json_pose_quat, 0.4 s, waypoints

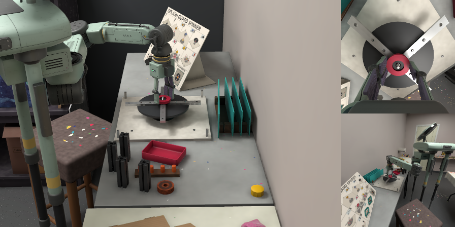R 606 22 85, 0 0 -100, -97 -26 0, 53. Base. Camera -196 -1456 908, 43 77 -47, 87 -50 -2
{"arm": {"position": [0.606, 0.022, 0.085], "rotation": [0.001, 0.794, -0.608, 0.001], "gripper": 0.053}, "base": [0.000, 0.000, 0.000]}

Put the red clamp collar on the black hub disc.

{"arm": {"position": [0.605, 0.022, 0.079], "gripper": 0.043}}
